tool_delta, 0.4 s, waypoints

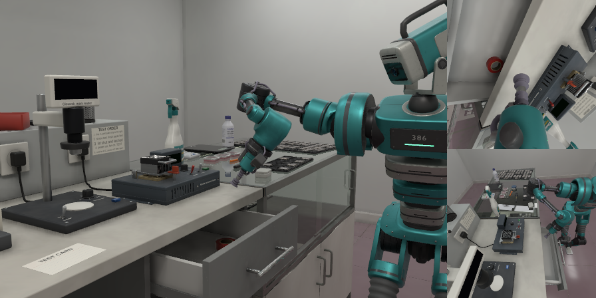R 25 248 1087, -56 82 8, -81 -53 -26, 40. Camera 458, 0 14 99, 100 0 0

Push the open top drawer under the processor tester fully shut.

R597415467504501498500
